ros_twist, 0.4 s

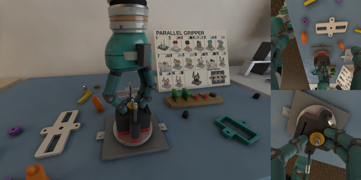R 378 -36 106, 0 -1 -100, 43 -90 1, 29, tips 0 -23 145, 12 22 146, -12 22 146. L 344 254 224, 0 -30 -95, 100 -7 3, 126, tips 0 75 145, 12 -74 147, -12 -74 147. Base. Head -9 30. Camera 197 -15 251, 85 -14 -51, -16 -99 0

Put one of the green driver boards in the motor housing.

right_twist: {linear: {x: 0.000, y: 0.000, z: 0.046}, angular: {x: 0.00, y: 0.00, z: 0.00}}
right_gripper: {position: 0.032}
right_thumb: {thumb_x: 0.000, thumb_y: -0.005, thumb_z: 0.000}
right_index: {index_x: 0.000, index_y: 0.000, index_z: 0.000}
right_middle: {middle_x: 0.000, middle_y: 0.005, middle_z: 0.000}
left_twist: {linear: {x: 0.000, y: 0.000, z: 0.000}, angular: {x: 0.00, y: 0.00, z: 0.00}}
left_gripper: {position: 0.126}
left_thumb: {thumb_x: 0.000, thumb_y: 0.000, thumb_z: 0.000}
left_index: {index_x: 0.000, index_y: 0.000, index_z: 0.000}
left_middle: {middle_x: 0.000, middle_y: 0.000, middle_z: 0.000}
cmd_vel: {linear: {x: 0.000, y: 0.000}, angular: {z: 0.000}}
head: {pan: 0.00, tilt: 0.00}
